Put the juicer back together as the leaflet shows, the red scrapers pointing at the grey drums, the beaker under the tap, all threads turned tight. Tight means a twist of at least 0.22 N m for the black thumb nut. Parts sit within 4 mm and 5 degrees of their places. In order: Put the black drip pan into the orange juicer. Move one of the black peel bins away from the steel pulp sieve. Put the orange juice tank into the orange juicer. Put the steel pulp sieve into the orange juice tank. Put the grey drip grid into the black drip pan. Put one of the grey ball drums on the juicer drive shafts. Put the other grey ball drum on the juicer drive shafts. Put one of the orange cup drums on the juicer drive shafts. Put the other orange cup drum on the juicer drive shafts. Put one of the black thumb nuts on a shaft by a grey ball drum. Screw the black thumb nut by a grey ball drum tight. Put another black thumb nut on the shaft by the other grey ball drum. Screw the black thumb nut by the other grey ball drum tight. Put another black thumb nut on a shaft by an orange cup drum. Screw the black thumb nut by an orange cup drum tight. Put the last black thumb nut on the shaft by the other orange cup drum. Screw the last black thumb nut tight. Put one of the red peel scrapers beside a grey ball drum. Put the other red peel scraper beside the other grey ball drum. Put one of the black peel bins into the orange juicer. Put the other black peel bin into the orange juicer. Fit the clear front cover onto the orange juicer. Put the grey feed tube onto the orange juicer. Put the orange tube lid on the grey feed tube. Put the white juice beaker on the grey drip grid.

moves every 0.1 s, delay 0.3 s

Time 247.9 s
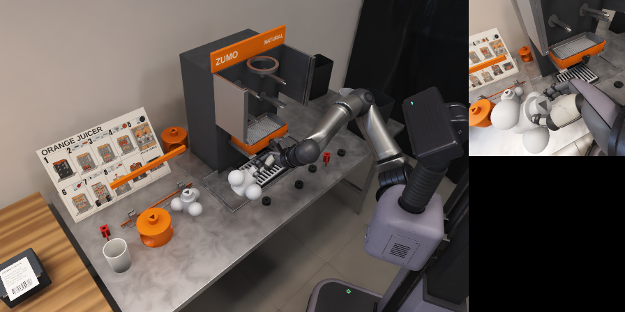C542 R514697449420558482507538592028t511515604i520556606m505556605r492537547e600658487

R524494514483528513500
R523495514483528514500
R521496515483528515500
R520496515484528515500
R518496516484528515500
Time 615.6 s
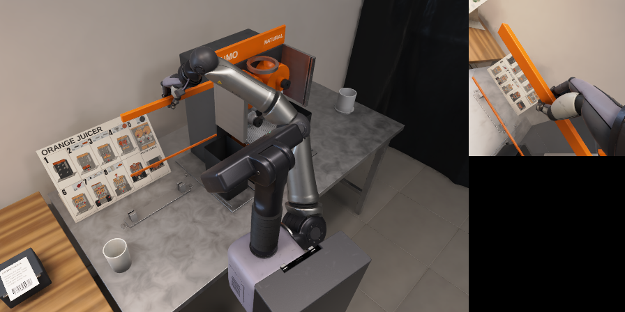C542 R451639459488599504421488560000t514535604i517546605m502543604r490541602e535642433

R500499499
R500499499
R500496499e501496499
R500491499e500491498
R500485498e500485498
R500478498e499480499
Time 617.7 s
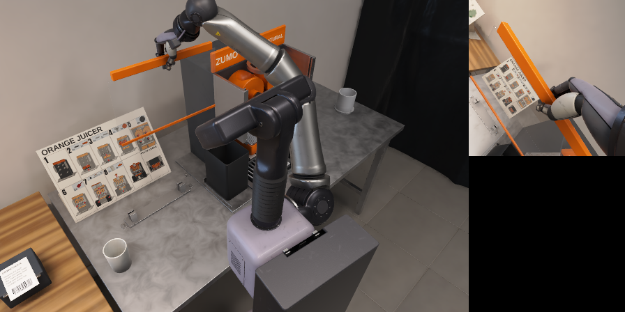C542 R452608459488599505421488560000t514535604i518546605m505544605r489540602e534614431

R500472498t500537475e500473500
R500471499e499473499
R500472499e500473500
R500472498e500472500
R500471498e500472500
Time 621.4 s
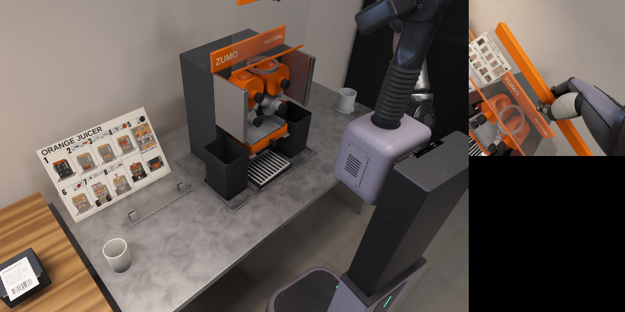C542 R529582510488599505421488561000t513535604i518546605m505544605r490541602e611585482

hold
hold
hold
hold
hold
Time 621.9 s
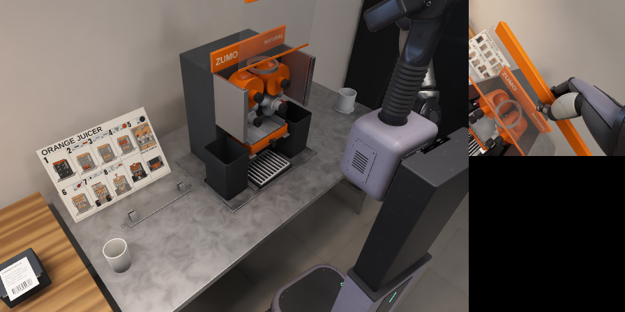C542 R532582512488599505421488561000t513535604i518546605m505544605r490541602e616585485

hold
hold
hold
hold
R503503494500500499500
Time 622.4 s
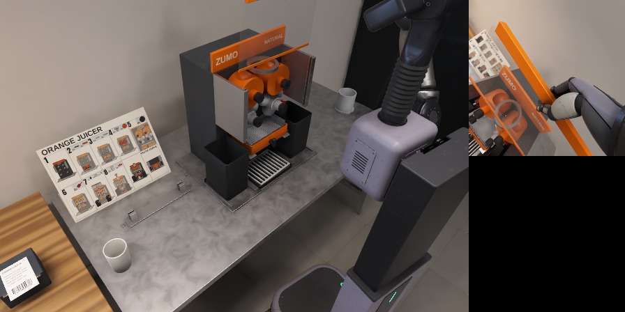C542 R533582513488599505422488561000t513535604i518546605m505544605r490541602e616585485

R506508490500499498500
R508512487501499497500
R509512487501499497500
R506508490
hold
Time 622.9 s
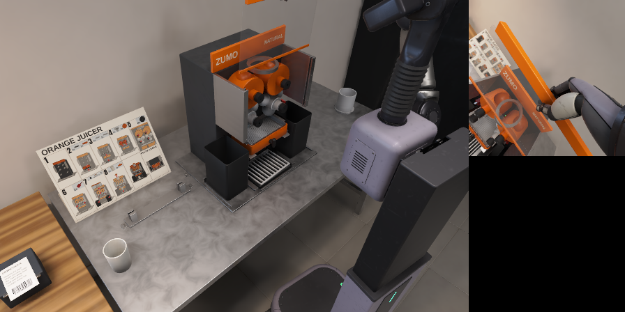C542 R533583512489599505421488561000t513535604i518546605m505544605r490541602e618585485

hold
hold
hold
hold
hold
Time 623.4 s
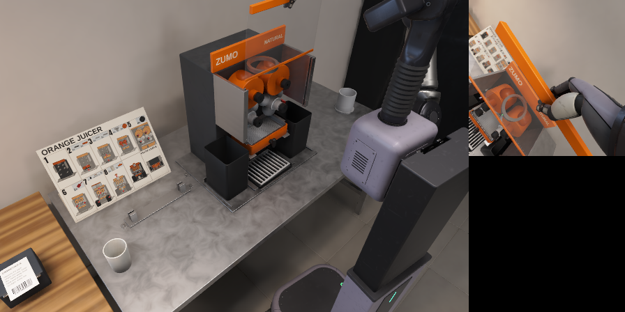C542 R536587509492599506421490560000t513535604i518546605m505544605r490541602e621585485

hold
R499499498
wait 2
R500502498
R500505498
R500509498
R500512498501501500500
R500512498
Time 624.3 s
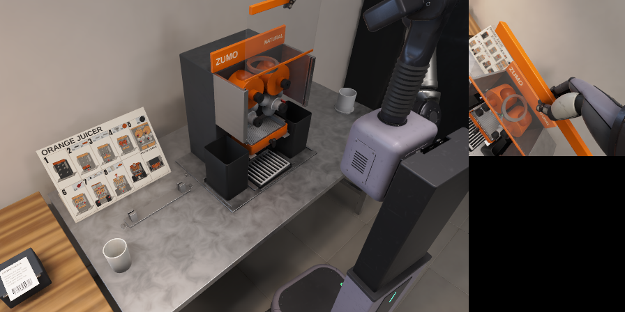C542 R535587508492600506420490560000t513535604i518546605m505544605r490541602e622585485

R500509498
Rt499535477
R500501499
hold
hold
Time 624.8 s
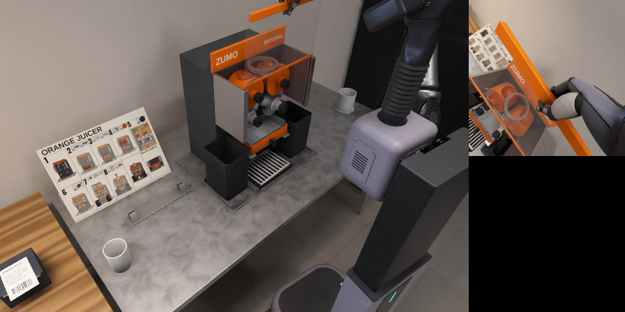C542 R536592508492599506421490560000t513535604i518546605m505544605r490541602e624586487

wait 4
R499498499499499499500
R499497499
hold
hold
hold
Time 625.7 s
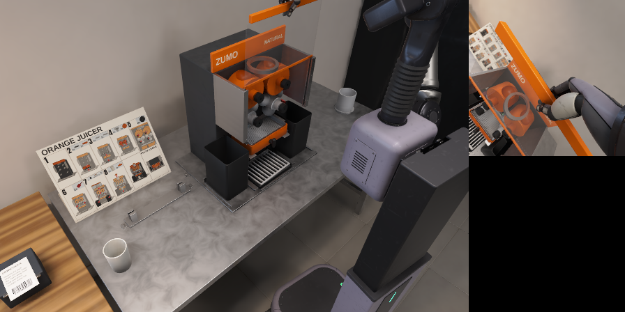C542 R536593509492599506421490560000t513535604i518546605m505544605r490541602e624587487

hold
R500499498501501500500
hold
hold
hold
hold
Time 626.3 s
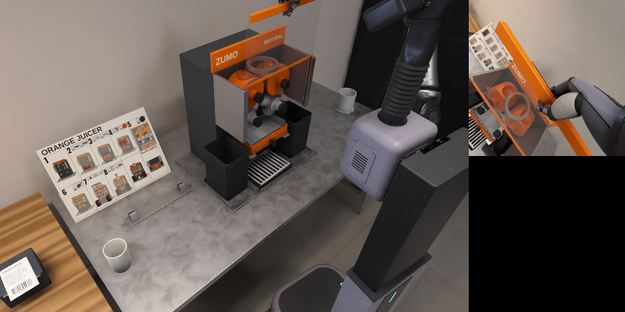C542 R535593509493600506421491560000t513535604i518546605m505544605r490541602e624587487

R500500498
R500503498
R500505498
R500506498
R500505499
hold
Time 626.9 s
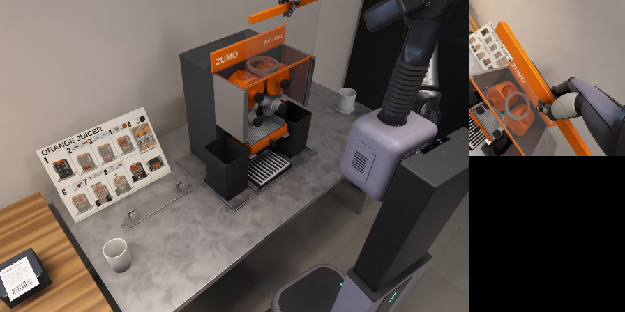C542 R536593508493600506421490560000t513535604i518546605m505544605r490541602e624586487

hold
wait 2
R499502498
R499506498
R500512499499499501500
R500519499
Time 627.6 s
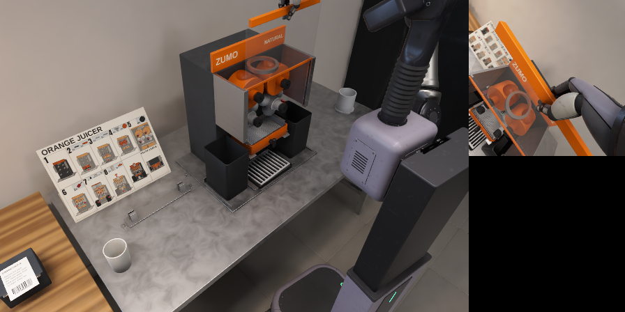C542 R536595509493600506421490560000t513535604i518546605m505544605r490541602e625587488

R500527499
R500535499500500500500
R500539498
R500542498
R500542498
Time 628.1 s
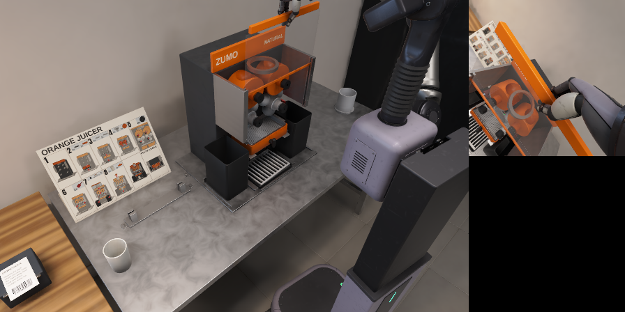C542 R536602509492600505420490560000t513535604i518546605m505544605r490541602e628589490

R500543499
R499542498e507506506
R499543498
R499542498
R500541498
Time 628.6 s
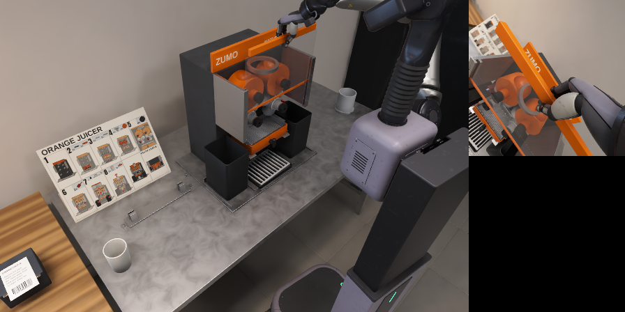C542 R536619509492600506420490560000t513535604i518546605m505544605r490541602e632593494

R500537498
R500531498t500535478i497473483
R500522498
R500515498
R500508499
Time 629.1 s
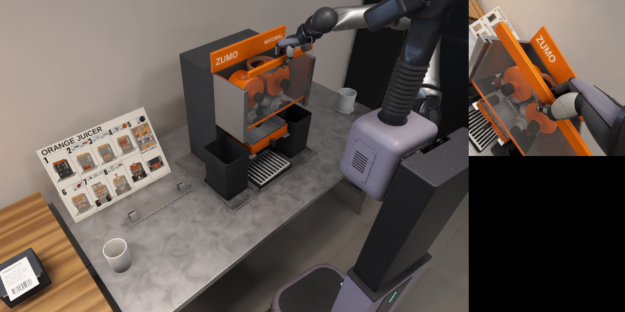C542 R535636509492600506420490560000t513535604i518546605m505544605r490541602e633595496

R500504498
hold
R499500498
hold
hold
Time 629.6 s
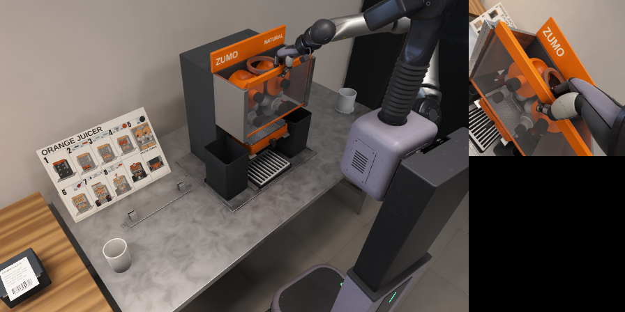C542 R536643509492600505421490560000t514534604i518545605m505544605r490541602e633597497

R499501499t500528485i498479488m499493496r501495498
Rt499510496i499493497m499498499r500498499
Rt500499500i500501500m500501500r500501500
Rt500498500i501502500m501502500r500502500
Rt500497500i501503500m501503500r500504500
Rt499496500i500504500m501504500r500505500
Rt499487500i500512500m500512500r500514500
Rt499489500i499509500m499511500r500511500
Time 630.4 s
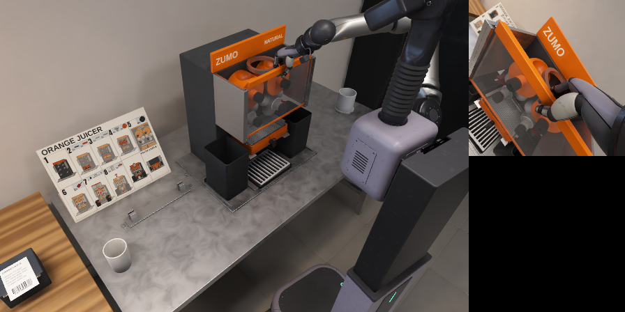C542 R536644509492600505420490560002t514532604i518548605m505545605r490542602e633597498

Rt499493500m499510501r500509500
Rm499510502r500505500
Rm498509502
Rm498510502r500502500
R498499501m498511502
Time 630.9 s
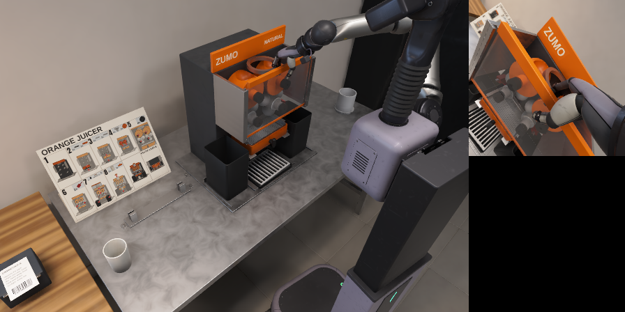C542 R536644508492600506420490560023t513520604i518558605m505553604r490556602e633597498

R498497502m498511502
R497492502m499511502
R497483502
R497473500m500510502
R503466494m501501500
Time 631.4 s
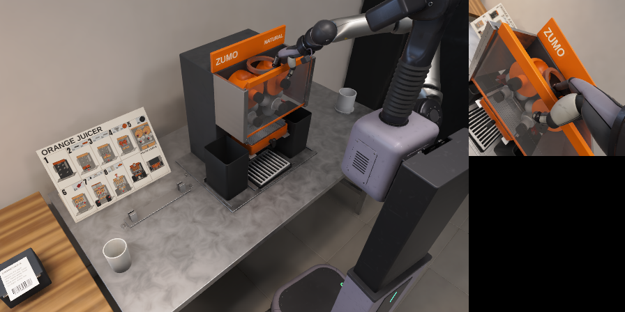C542 R536643508492600506420490560025t512520604i517558605m503557604r489559602e633597497

R510462490m501495499
R516464500501500502500m501493499
R518471515502501504500
R515480524503501505500
R511487524
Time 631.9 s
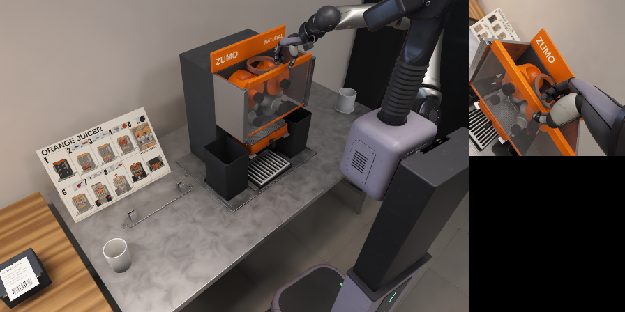C542 R537632507492600506420490560027t512520604i517558605m503562606r489559602e635595495

R505493516
R502496507501500501500
hold
hold
hold
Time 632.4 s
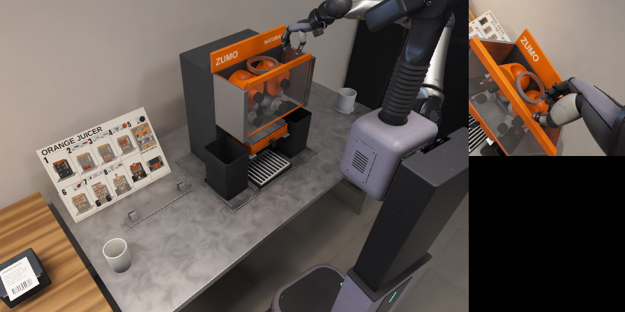C542 R543625515487599508422485560026t512520604i517558605m504559605r489559602e641597496

B500499500
B503493496
B508481489
B513467481
B516455475
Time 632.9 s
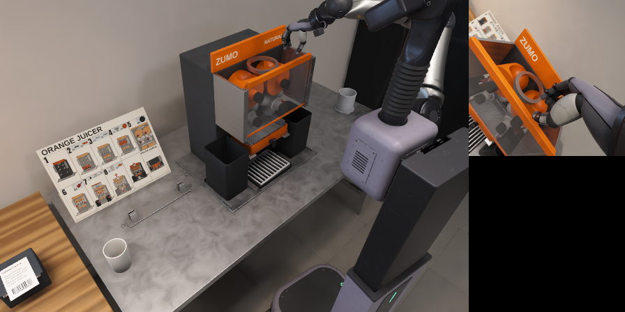C542 R543625515487599509422484560026t512520604i517558605m504559605r489559602e642597496

B519448470
B520444468
B520445468
B518450471
B515458476
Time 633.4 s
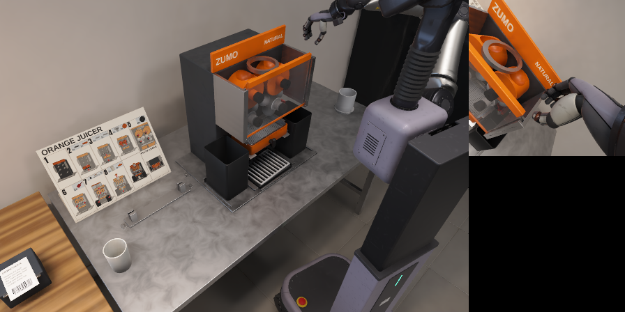C542 R567625538487599510427484567026t512520604i517558605m504559605r489559602e660597508

B512468482
B507482489
hold
R495499496
hold
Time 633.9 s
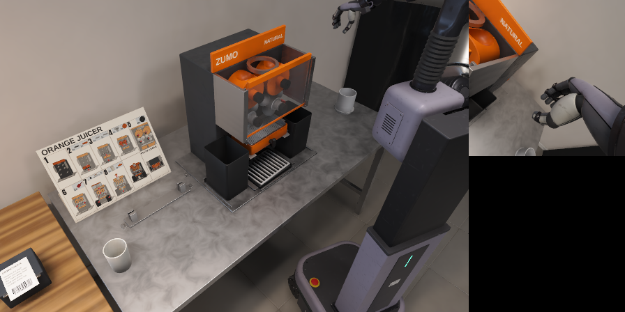C542 R594625559488599511433484573026t512520604i517558605m504559605r489559602e686597521

hold
hold
hold
hold
hold
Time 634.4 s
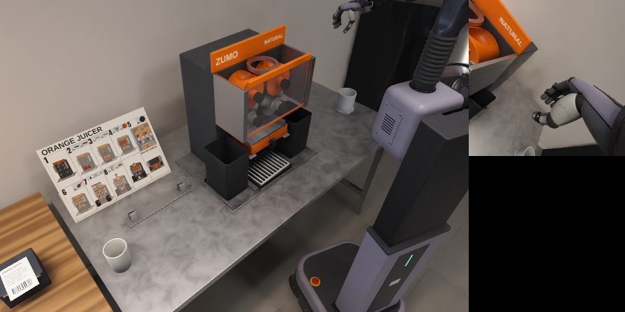C542 R594625559488599511434484573026t512520604i517558605m504559605r489559602e688597522

R501506504
R506513512500500501500
R512526523501500502500
R517537531501499502500
R520545536502499502500
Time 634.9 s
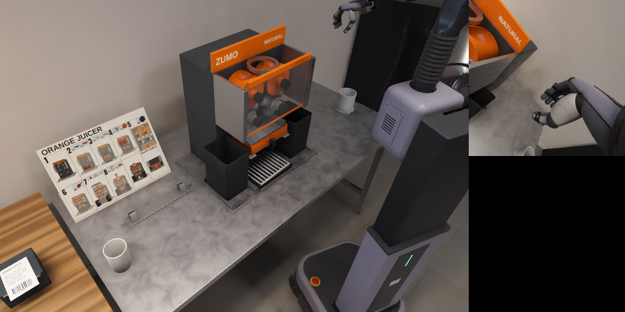C542 R594625560488599511434484573026t512520604i517558605m504559605r489559602e688597522

R521549538502499503500
R522551537502500503500
R523552537503500503500
R524552535503500503500
R524553534503500503500
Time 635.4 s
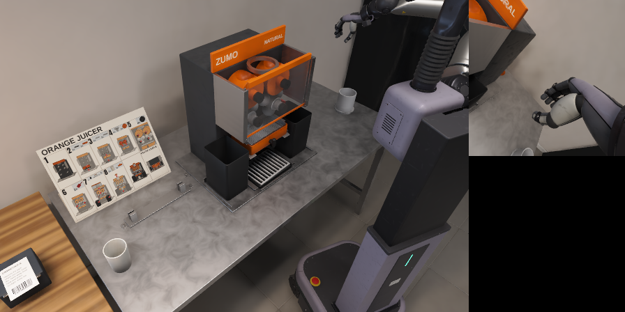C542 R602641573485598513434480572026t512520604i517558605m504559605r489559602e694606526

R525553534503500503500
R526553533504500503500
R527553533504500503500
R527553531504501504500
R528553531504501504500
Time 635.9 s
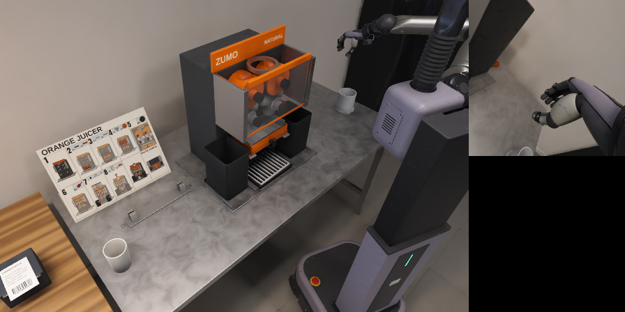C542 R612663588481597516434475571026t512520604i517558605m504559605r489559602e701618529

R529554530505501503500
R530554529505501503500
R531553528505501503500
R532553527505501503500
R533552526505501503500
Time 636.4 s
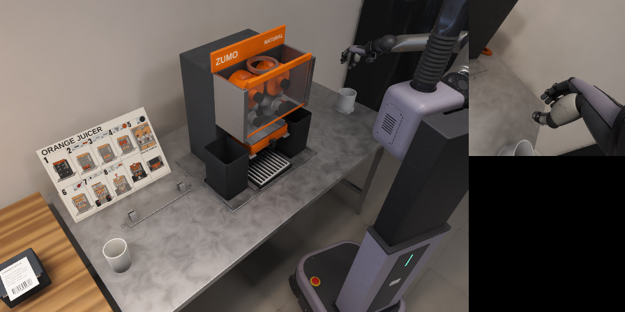C542 R623685601476595522436467570026t512520604i517558605m504559605r489559602e704628530

R534553525505501503500
R535552524505501503500
R536551522505502502500
R534548520505502502500
R529538515
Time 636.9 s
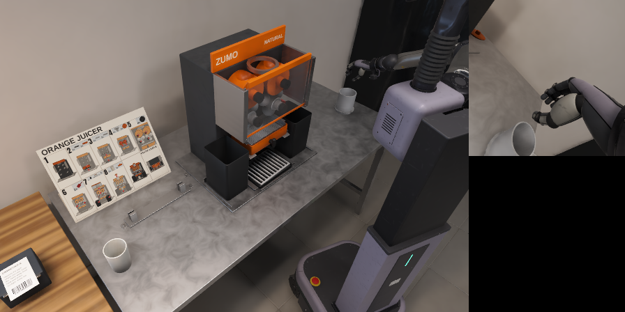C542 R636706613472592528439460568026t512520604i517558605m504559605r489559602e702638533

R521528510503501501500
R512515505
hold
hold
hold
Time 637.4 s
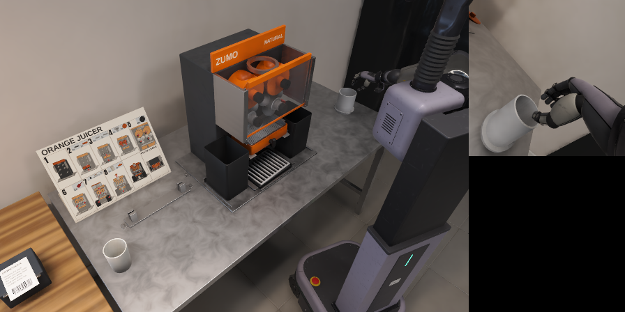C542 R648723620470589533441455567026t512520604i517558605m504559605r489559602e698649536

hold
R500507500
R500515500
R501529500
R501538500501500501500
R501539499
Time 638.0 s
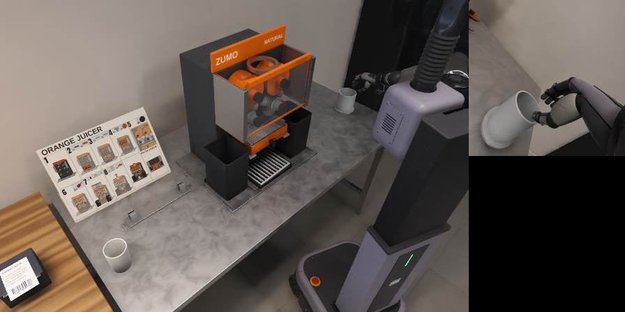C542 R649725620470589534441455567026t512520604i517558605m504559605r489559602e697651536

R500533499
R499522499
R499514499
hold
hold
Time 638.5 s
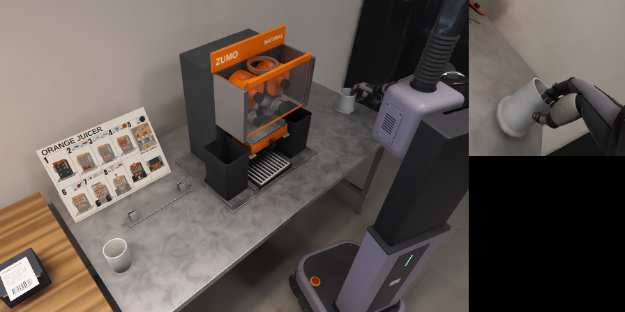C542 R650739621469589534442454567026t512520604i517558605m504559605r489559602e691661538

hold
Rt500504500i500496500m500496500r500496500
Rm500495500r500495500
Rt500504500i500495500m500495500r500495500
Rt500504500i500495500m500495500r500501500
Rt500504500i500495500m500495500
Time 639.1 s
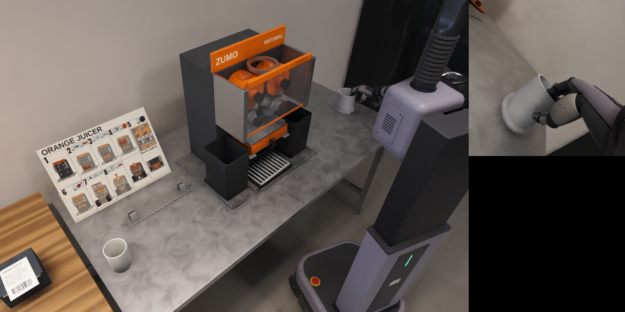C542 R650742621469589535442454567024t512521604i517557605m504558605r490558602e688664538

Rt500504500i500495500m500495500
Rt500504500i500495500m500495500
Rt500504500i500495500m500495500
Rt500504500i500495500m500495500
Rt500501500i500497500m500499500
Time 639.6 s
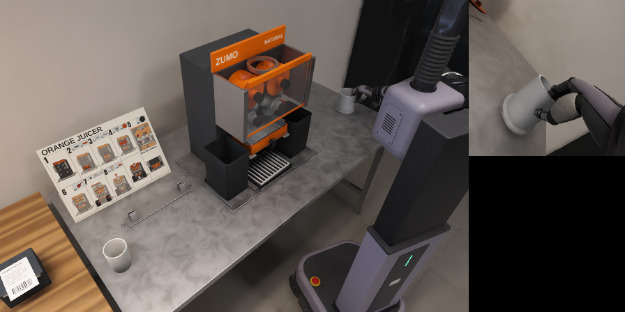C542 R650742621469589535442454567010t513527604i517550605m504550605r489557602e688664538

Rt501507498i500496498m500499499r500499500
Rt501514495i499493496m500498498r500498499
Rt502518493i499492496m500496497r500497499
R499493499
R499486499i500492497m500495498r500499500
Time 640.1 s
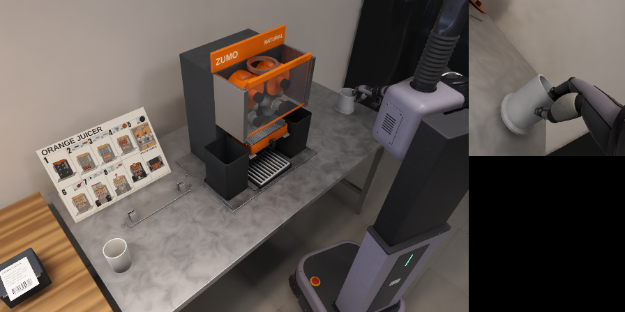C542 R650742621470589535442454567004t513529605i518545606m504545606r489557602e688664538

R500474499r500499500
R500467498
R500467498
R499474498
R499484499
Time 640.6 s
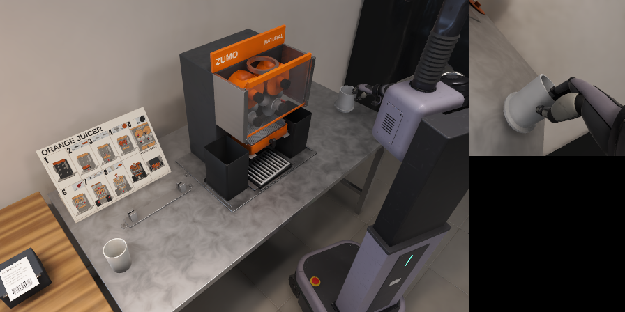C542 R650739621470589535442454567000t513532604i517544605m503545605r489555602e690661538

hold
R499496499
hold
hold
hold
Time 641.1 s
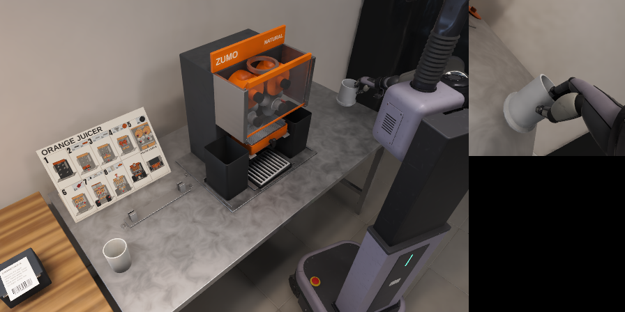C542 R650730621470589535442454567000t513532604i518544605m503545605r489555602e695655537

hold
hold
R500498500
hold
Rt500515494r500499500
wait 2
R493492497500500500500e500494502
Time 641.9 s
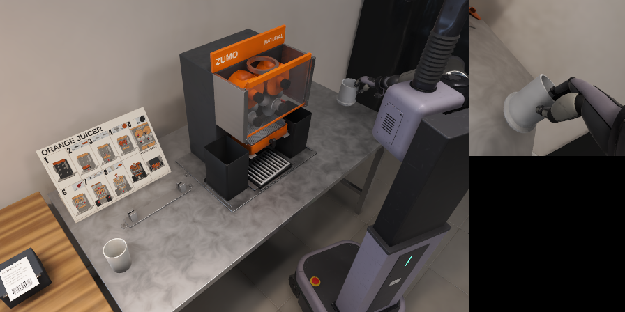C542 R650730621470589535442454567000t513532604i518544605m503545605r489555602e695655537

R484484494499499500500
R472471489498499501500
R463459485497498501500
R458449481497498502500
R457444479497497502500
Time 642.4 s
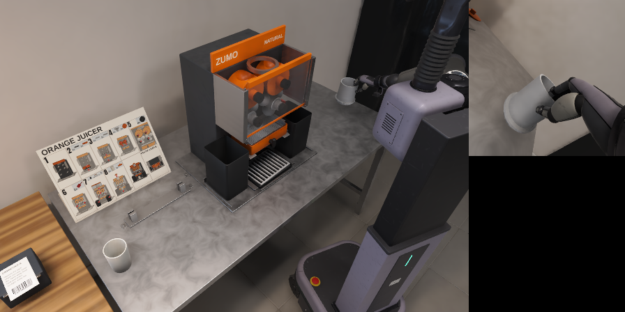C542 R647727620469589534442454567000t513532604i518544605m503545605r489554602e695653537

R458441476498496502500
R460440475498496502500
R462439474498496502500e507473494
R463438473498496502500e504469495
R465438471498496502500r500498499
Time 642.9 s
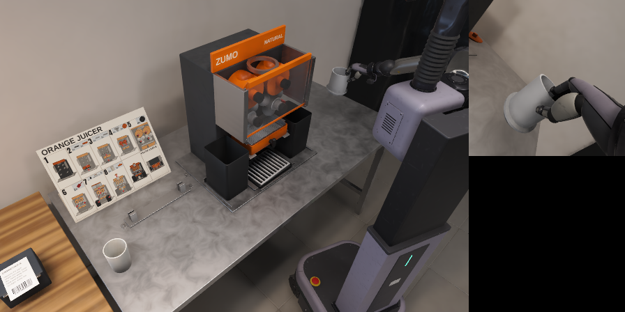C542 R631707613466590529440456567000t513532604i518544605m503545605r489554602e701645534

R467438470499495502500
R468439469499495502500
R469439468499495502500
R469439467499495502500
R470440466499495502500e499478494
